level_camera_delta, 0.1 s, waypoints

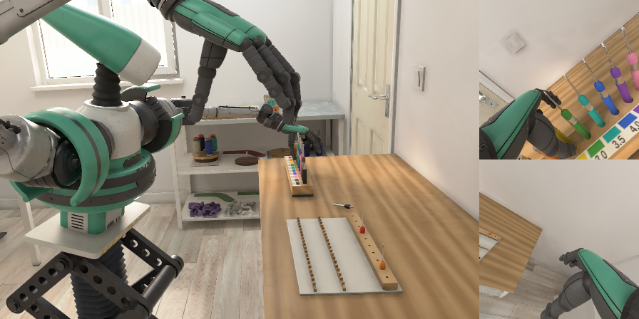R -2 88 507, 0 100 0, 97 0 -23, 96, tips 15 -12 123, 21 106 124, 4 106 125, -13 107 122, -28 104 102. L 234 443 1568, 30 95 -11, -93 32 19, 81, tips 15 3 124, 23 -93 126, 6 -94 125, -10 -40 66, -21 -39 60. Base. Camera 522, -1 28 96, 100 5 0

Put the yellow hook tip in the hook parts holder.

R500500500500500500500 L502497497499508500486t499492501i500500500m500500500r500500499l500500500 B500500500
